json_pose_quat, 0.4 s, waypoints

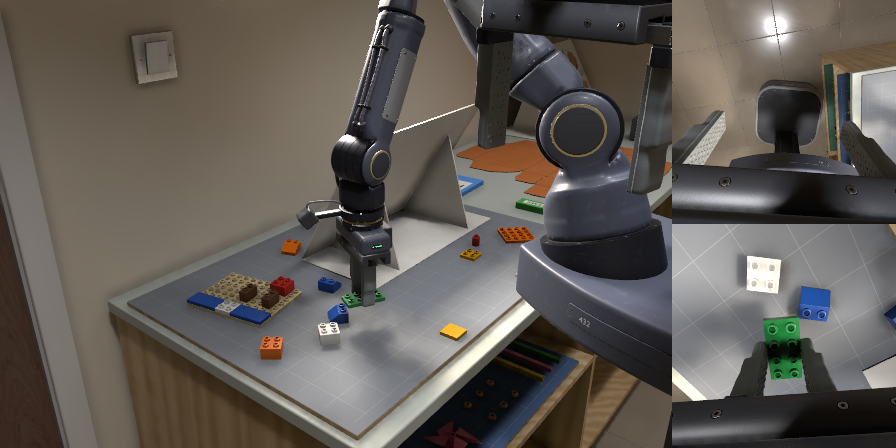R 289 -402 71, 0 0 -100, -22 -97 0, 31. L 468 72 454, 0 0 -100, 0 -100 0, 110. Base. Camera 812 327 577, -50 -77 -39, -83 56 -3
{"right": {"position": [0.289, -0.402, 0.071], "rotation": [0.000, 0.994, -0.112, -0.001], "gripper": 0.031}, "left": {"position": [0.468, 0.072, 0.454], "rotation": [0.000, 1.000, 0.001, 0.000], "gripper": 0.110}, "base": [0.000, 0.000, 0.000]}

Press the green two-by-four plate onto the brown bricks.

{"right": {"position": [0.344, -0.487, 0.081], "rotation": [0.000, 0.942, -0.337, -0.001], "gripper": 0.000}, "left": {"position": [0.469, 0.071, 0.454]}}
